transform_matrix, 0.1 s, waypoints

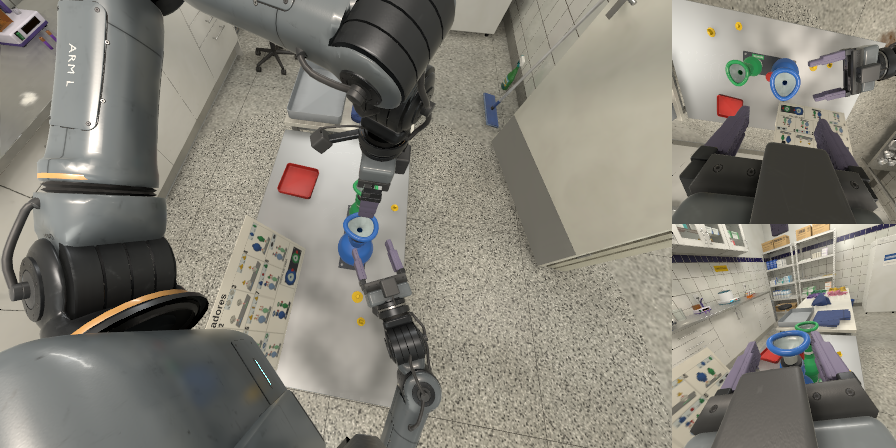R 371 111 1099, 43 90 0, 90 -43 0, 74. L 405 184 1256, 0 0 -100, -78 -63 0, 94. Base. Head 49 67. Camera 198 44 1655, 25 29 -92, 76 -65 0
right matrix: 0.003 0.903 0.429 0.371 0.002 -0.429 0.903 0.111 1.000 -0.002 -0.003 1.099; gripper: 0.074
left matrix: 0.631 -0.776 0.003 0.405 -0.776 -0.631 0.002 0.184 0.001 -0.003 -1.000 1.256; gripper: 0.094
base: 0.000 0.000 0.000
head: 0.859 1.175

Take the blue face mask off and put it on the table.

right matrix: 0.003 0.903 0.429 0.371 0.002 -0.429 0.903 0.111 1.000 -0.002 -0.004 1.053
left matrix: 0.631 -0.776 0.003 0.405 -0.776 -0.631 0.002 0.184 0.001 -0.003 -1.000 1.209
base: 0.000 0.000 0.001
head: 0.857 1.175
